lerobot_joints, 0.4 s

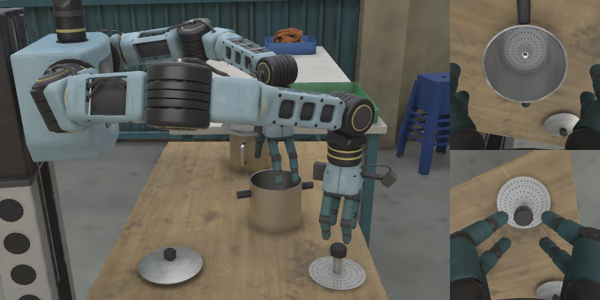R joints 106 48 -120 76 -75 76 -36, 553 -336 104, 0 0 -100, -51 -86 0, 36, tips 19 -26 131, 19 26 131, -19 26 131, -19 -26 131. L joints 100 -11 -104 58 -73 82 -18, 482 -108 134, 0 1 -100, 11 -99 -1, 112, tips 19 78 123, 19 -78 124, -19 -78 123, -19 78 124. Torso joints 621. Base. Camera 263 -1077 557, 10 93 -36, 99 -12 -3
{"right_j1.pos": 106.5, "right_j2.pos": 48.2, "right_j3.pos": -120.0, "right_j4.pos": 75.9, "right_j5.pos": -75.0, "right_j6.pos": 76.1, "right_j7.pos": -36.3, "right_grip.pos": 33, "right_thumb_x.pos": 18.6, "right_thumb_y.pos": -26.3, "right_thumb_z.pos": 130.9, "right_index_x.pos": 18.6, "right_index_y.pos": 26.2, "right_index_z.pos": 131.0, "right_middle_x.pos": -18.6, "right_middle_y.pos": 26.2, "right_middle_z.pos": 131.0, "right_ring_x.pos": -18.6, "right_ring_y.pos": -26.2, "right_ring_z.pos": 131.0, "left_j1.pos": 100.4, "left_j2.pos": -10.8, "left_j3.pos": -104.3, "left_j4.pos": 57.6, "left_j5.pos": -72.8, "left_j6.pos": 82.2, "left_j7.pos": -18.0, "left_grip.pos": 100, "left_thumb_x.pos": 18.8, "left_thumb_y.pos": 78.3, "left_thumb_z.pos": 123.3, "left_index_x.pos": 18.6, "left_index_y.pos": -78.1, "left_index_z.pos": 123.7, "left_middle_x.pos": -18.6, "left_middle_y.pos": -78.1, "left_middle_z.pos": 123.3, "left_ring_x.pos": -18.6, "left_ring_y.pos": 78.3, "left_ring_z.pos": 123.8, "t1.pos": 620.9, "forward.pos": 0.0, "left.pos": 0.0, "turn_left.pos": 0.0}

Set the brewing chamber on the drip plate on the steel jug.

{"right_j1.pos": 106.5, "right_j2.pos": 48.2, "right_j3.pos": -120.0, "right_j4.pos": 75.9, "right_j5.pos": -75.0, "right_j6.pos": 76.1, "right_j7.pos": -36.3, "right_grip.pos": 33, "right_thumb_x.pos": 18.6, "right_thumb_y.pos": -26.3, "right_thumb_z.pos": 130.5, "right_index_x.pos": 18.6, "right_index_y.pos": 26.2, "right_index_z.pos": 131.6, "right_middle_x.pos": -18.6, "right_middle_y.pos": 26.2, "right_middle_z.pos": 131.6, "right_ring_x.pos": -18.6, "right_ring_y.pos": -26.2, "right_ring_z.pos": 131.6, "left_j1.pos": 99.7, "left_j2.pos": -11.2, "left_j3.pos": -104.8, "left_j4.pos": 57.5, "left_j5.pos": -73.3, "left_j6.pos": 81.3, "left_j7.pos": -17.7, "left_grip.pos": 100, "left_thumb_x.pos": 18.8, "left_thumb_y.pos": 78.5, "left_thumb_z.pos": 122.9, "left_index_x.pos": 18.6, "left_index_y.pos": -77.8, "left_index_z.pos": 123.9, "left_middle_x.pos": -18.6, "left_middle_y.pos": -78.6, "left_middle_z.pos": 123.0, "left_ring_x.pos": -18.6, "left_ring_y.pos": 78.0, "left_ring_z.pos": 123.2, "t1.pos": 620.9, "forward.pos": 0.0, "left.pos": 0.0, "turn_left.pos": 0.0}
